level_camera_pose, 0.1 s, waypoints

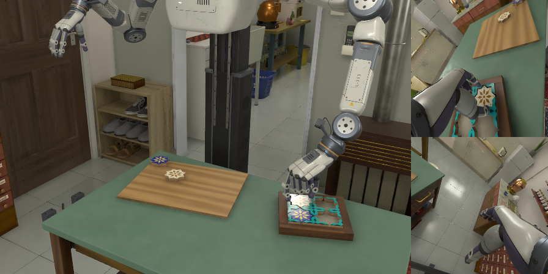R -468 303 1499, 0 100 0, -54 0 -84, 96, tips 15 -12 123, 21 106 124, 4 106 125, -13 107 122, -28 104 102. L 261 586 994, 0 100 0, 97 0 26, 35, tips 15 -13 124, 16 -80 125, 7 -45 63, -10 -43 56, -22 -42 51. Base. Camera 631, 0 39 92, 100 -1 0
R383576625500600500446500416096t500500500i500500500m500500500r500500500l500500500 L565646499500600500597500526035t500500500i500500500m500500500r500500500l500500500 B500500500

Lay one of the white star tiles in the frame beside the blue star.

L565646499500600500597500524039t500503500i500497500m500500506r500501503l500502504 B500500499
